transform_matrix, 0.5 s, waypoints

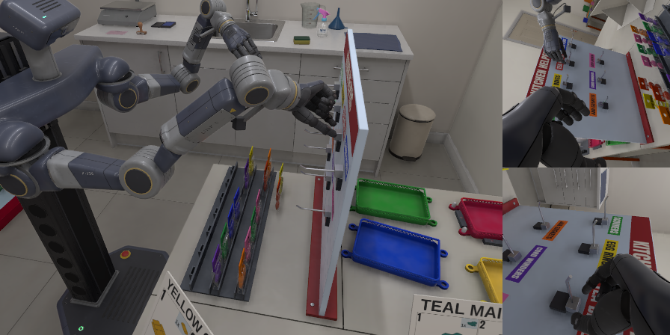R 756 -58 413, 79 -1 -61, 1 100 1, 17, tips 15 25 125, 15 69 126, 7 44 74, -10 41 66, -21 39 60. L 501 340 382, 60 0 -80, -29 93 -23, 63, tips 15 -8 124, 21 -86 125, 4 -86 125, -13 -86 122, -27 -85 110. Base. Camera 705 -726 788, -15 78 -60, 98 18 0
right matrix: -0.613 0.015 0.790 0.756 0.014 1.000 -0.007 -0.058 -0.790 0.007 -0.613 0.413; gripper: 0.017; thumb: 0.015 0.025 0.125; index: 0.015 0.069 0.126; middle: 0.007 0.044 0.074; ring: -0.010 0.041 0.066; little: -0.021 0.039 0.060
left matrix: -0.742 -0.293 0.603 0.501 -0.369 0.929 -0.003 0.340 -0.559 -0.225 -0.798 0.382; gripper: 0.063; thumb: 0.015 -0.008 0.124; index: 0.021 -0.086 0.125; middle: 0.004 -0.086 0.125; ring: -0.013 -0.086 0.122; little: -0.027 -0.085 0.110
base: 0.000 0.000 0.000

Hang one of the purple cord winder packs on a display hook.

right matrix: -0.610 0.015 0.792 0.664 0.012 1.000 -0.010 -0.079 -0.793 0.003 -0.610 0.422; gripper: 0.016; thumb: 0.015 0.024 0.125; index: 0.015 0.068 0.126; middle: 0.007 0.044 0.073; little: -0.021 0.039 0.059
left matrix: -0.707 -0.216 0.674 0.497 -0.317 0.948 -0.029 0.268 -0.633 -0.234 -0.738 0.341; thumb: 0.015 -0.007 0.124; middle: 0.004 -0.087 0.125; little: -0.028 -0.088 0.109
base: 0.000 0.000 0.001
